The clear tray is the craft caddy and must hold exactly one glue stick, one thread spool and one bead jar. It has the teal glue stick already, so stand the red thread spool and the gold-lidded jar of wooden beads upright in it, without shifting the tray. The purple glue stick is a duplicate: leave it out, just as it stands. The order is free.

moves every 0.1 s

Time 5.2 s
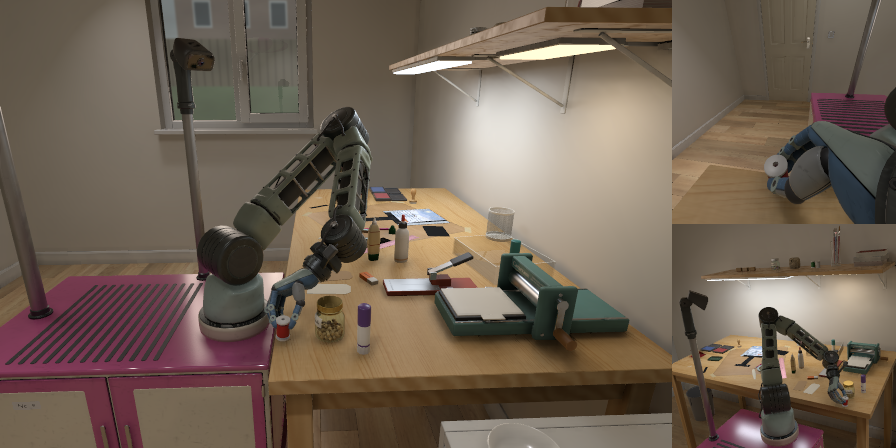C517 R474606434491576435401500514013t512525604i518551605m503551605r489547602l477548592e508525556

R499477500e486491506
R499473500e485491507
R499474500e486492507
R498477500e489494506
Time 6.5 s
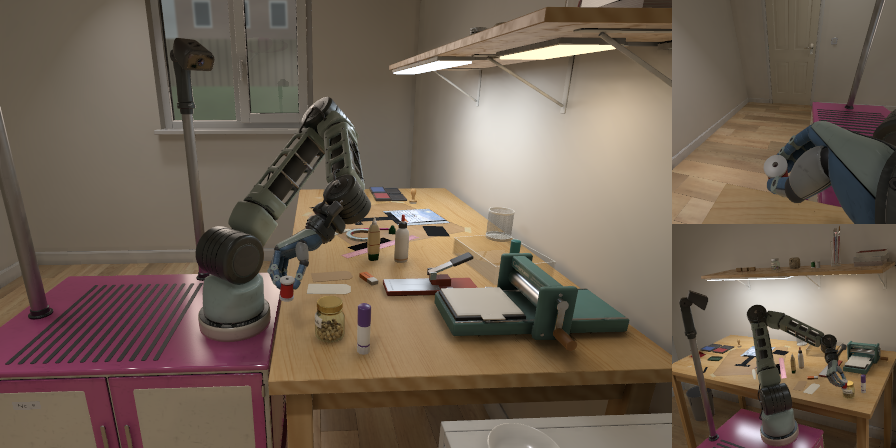C517 R479585436494576435400500510013t512525604i518551605m503551605r490546602l477547592e494519565

R544483520500488500500e475500523
R546488521500487500500e478502520
R547491521500486500500e480502517
R547493522500485500500e481500514
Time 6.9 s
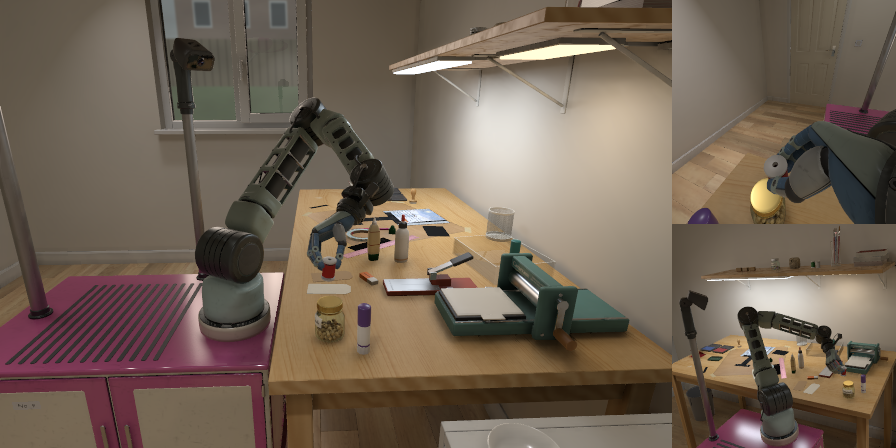C517 R500579445506576435400500490013t512525604i518551605m503551605r490546602l477547592e484519573

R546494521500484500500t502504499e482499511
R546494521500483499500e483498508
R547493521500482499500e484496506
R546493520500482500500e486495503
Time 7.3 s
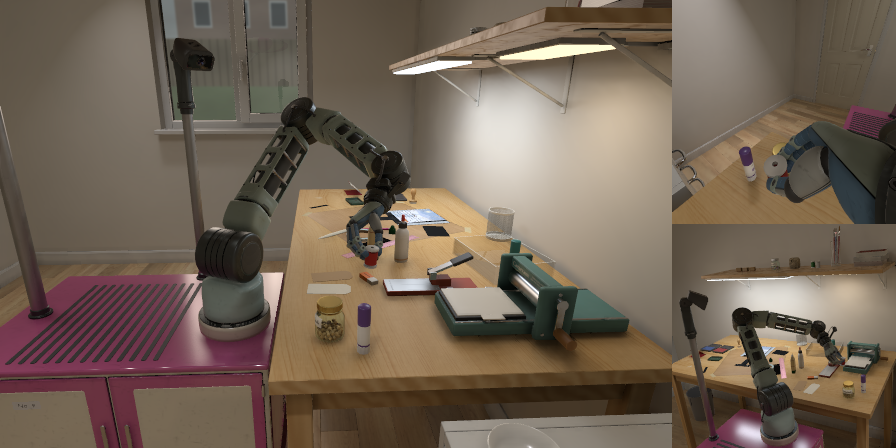C517 R521577454522576438406500466013t513525604i518551605m503551605r490546602l477547592e477519578

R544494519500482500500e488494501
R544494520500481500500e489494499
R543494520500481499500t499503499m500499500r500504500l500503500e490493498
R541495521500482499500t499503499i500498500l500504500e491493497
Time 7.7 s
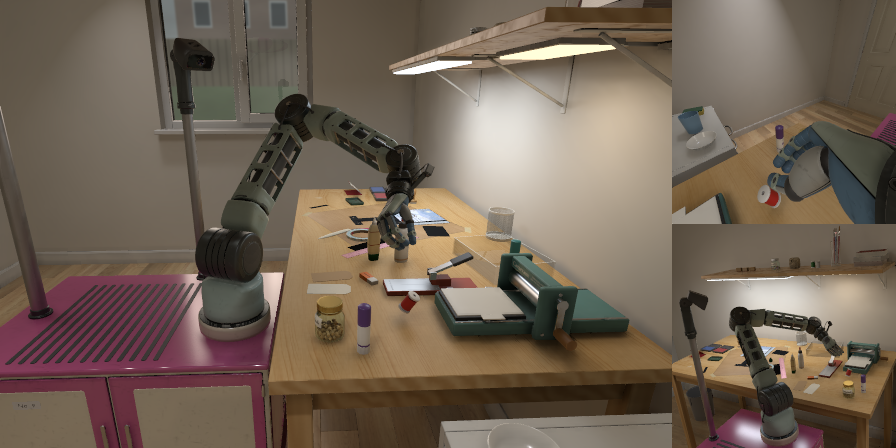C517 R539575462536576446417499444008t514528604i518548604m503550604r490546602l477548592e473516578

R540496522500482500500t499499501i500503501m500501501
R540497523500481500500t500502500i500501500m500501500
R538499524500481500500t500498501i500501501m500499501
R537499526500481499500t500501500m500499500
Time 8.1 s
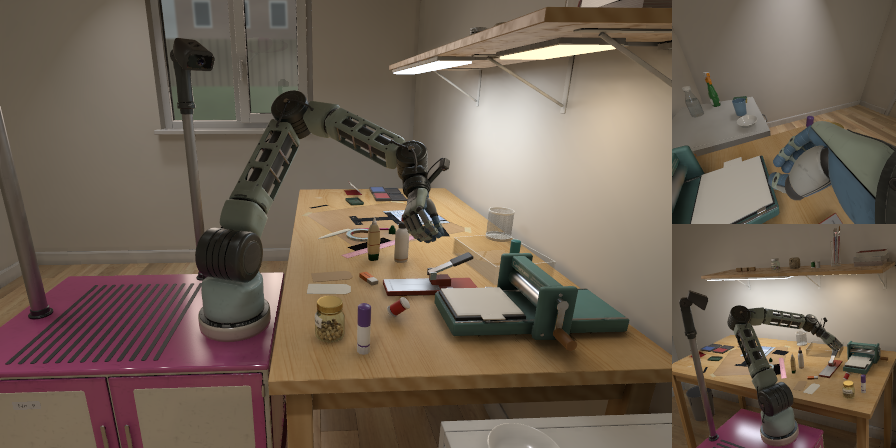C517 R560574473551576459438499422007t513530604i518549605m503551605r490550602l477551592e470514576

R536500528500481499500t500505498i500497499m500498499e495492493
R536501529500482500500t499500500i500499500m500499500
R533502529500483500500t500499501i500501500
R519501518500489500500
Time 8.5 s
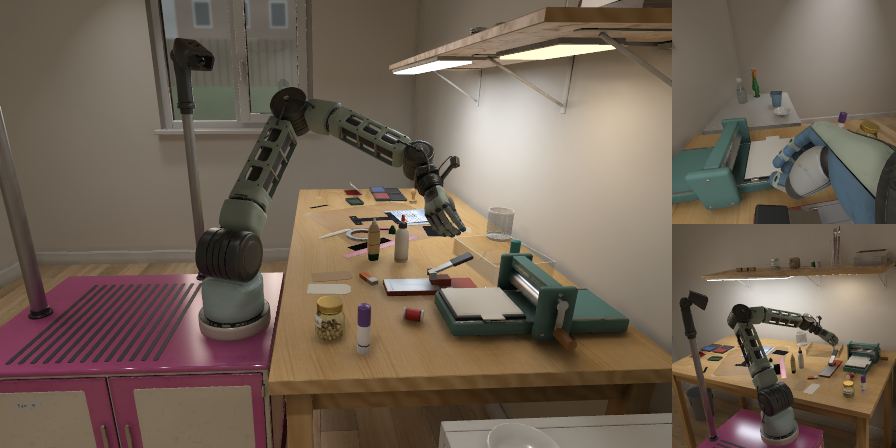C517 R574575485559576472458499409005t513531603i518548605m503549605r490550602l477551592e469512574

Rt500499501
R499499500
R499499499t500498500i500503500m500503500r500503500l500502500
R497500494497495502500t500489500i500511500m500511500r500511500l500510500
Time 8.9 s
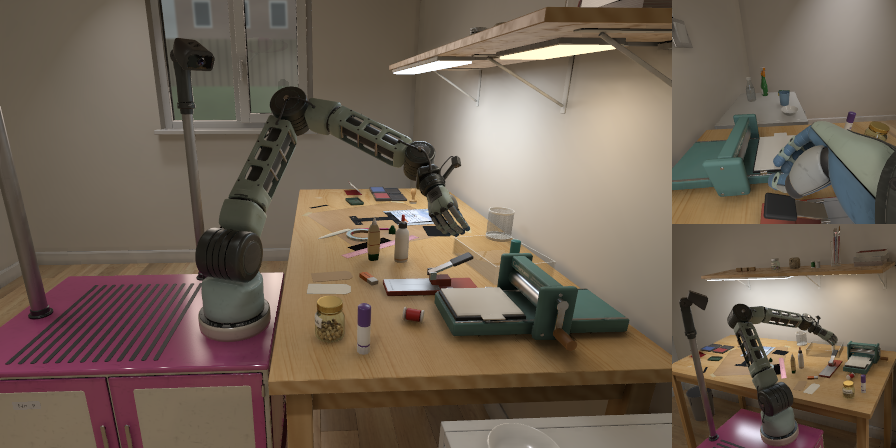C517 R578575488561576476465499406010t513528605i518551605m503551605r490551602l477553592e469512574

R494502487493490504500t500482500i500518500m500517500r500515500l500513501
R492503484491487505500m500514500l500511500
R492503484490485505500m500509500r500509500l500510499
R492503486490485505500
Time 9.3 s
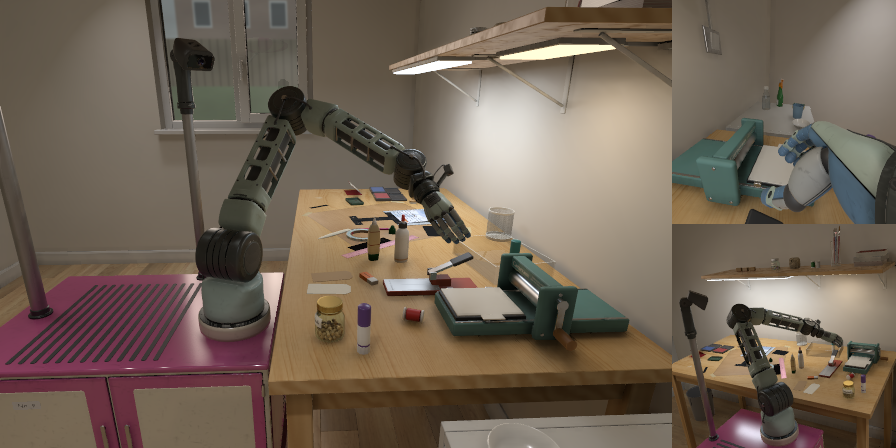C517 R575577481559577478486484402043t513512605i518567605m503567605r489567602l476568592e468511574

R493502487490485505500m500501500
R494502488490485505500
R494502488490486505500
R493502489490486505500
